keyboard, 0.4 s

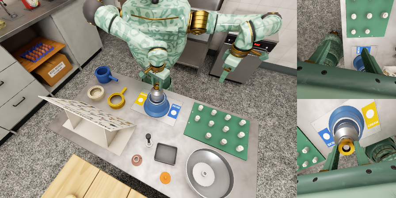R 26 551 471, 1 100 1, -78 0 63, 35. L 345 476 459, 0 100 0, -65 0 -76, 73. Base. Camera 758, -3 82 57, 100 4 0

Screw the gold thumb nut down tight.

R> q7 z13
